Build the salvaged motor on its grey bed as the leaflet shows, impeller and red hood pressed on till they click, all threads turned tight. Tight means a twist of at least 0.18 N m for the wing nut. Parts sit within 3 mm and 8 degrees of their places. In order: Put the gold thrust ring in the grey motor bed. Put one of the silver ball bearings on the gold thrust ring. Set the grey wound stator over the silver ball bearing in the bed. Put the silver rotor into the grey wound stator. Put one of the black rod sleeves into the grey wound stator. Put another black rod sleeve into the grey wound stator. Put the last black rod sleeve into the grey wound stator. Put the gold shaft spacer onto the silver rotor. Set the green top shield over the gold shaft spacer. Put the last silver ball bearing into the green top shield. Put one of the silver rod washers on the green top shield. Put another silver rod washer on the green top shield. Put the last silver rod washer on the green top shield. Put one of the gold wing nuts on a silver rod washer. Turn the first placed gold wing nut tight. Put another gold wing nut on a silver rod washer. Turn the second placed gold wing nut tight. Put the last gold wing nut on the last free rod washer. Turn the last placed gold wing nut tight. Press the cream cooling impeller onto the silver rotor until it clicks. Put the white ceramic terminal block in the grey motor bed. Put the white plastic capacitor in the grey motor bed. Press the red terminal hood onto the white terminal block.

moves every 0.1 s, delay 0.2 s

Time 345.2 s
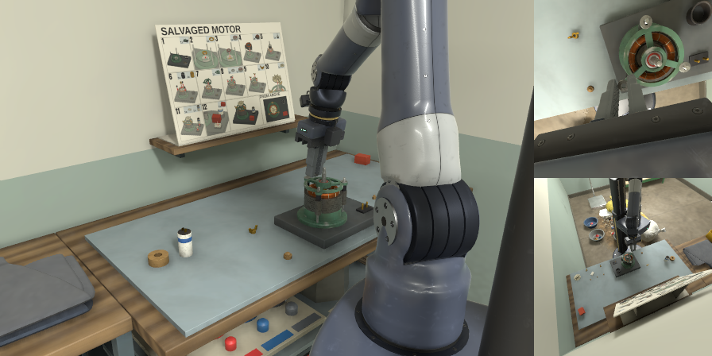C520 R528584488489599512574500567014e548476415

hold
hold
R499505500
R499510501
R499511501
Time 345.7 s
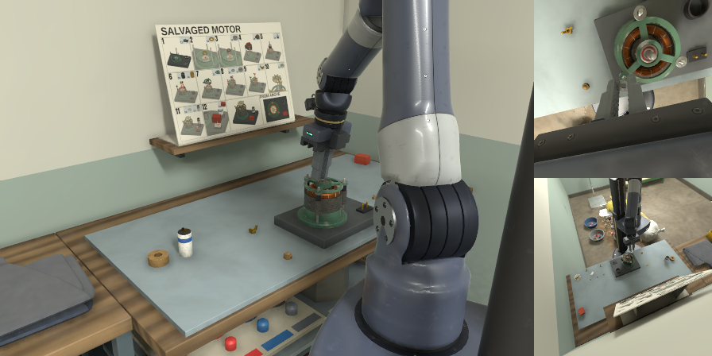C520 R530585487490599512574500567014e548476415

R500509500
R500507500
R500505500
R500507499
